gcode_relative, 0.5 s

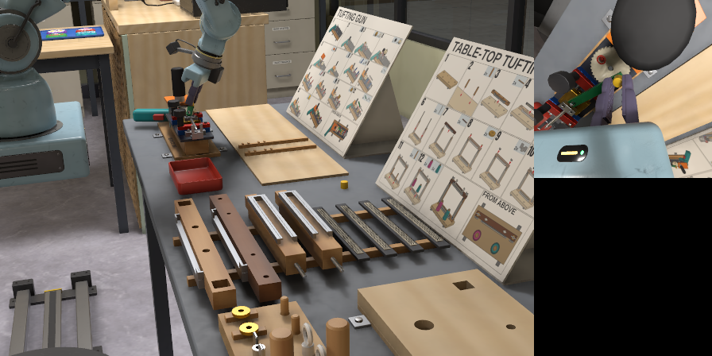R 438 209 844, -35 21 -91, 51 86 0, 13. Base. Camera 177 -1427 1218, 24 91 -33, 96 -27 -4

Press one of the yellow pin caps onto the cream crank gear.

G91 G1 X2.3 Y-0.4 Z5.9 A0.3 B-0.1 C-0.3 S8.0
